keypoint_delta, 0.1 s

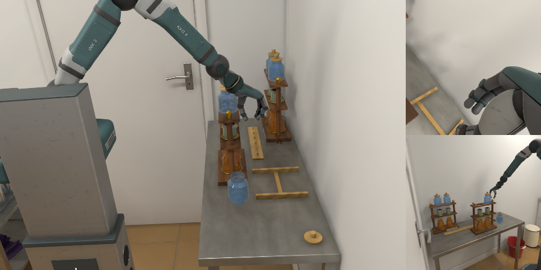R 126 532 1224, 0 100 6, 98 -1 20, 25, tips 16 27 123, 24 67 125, 7 68 125. Base. Camera 847, -4 43 90, 100 9 0

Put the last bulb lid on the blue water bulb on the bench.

R522538451496500509507500500t500497501i500502501m500501501
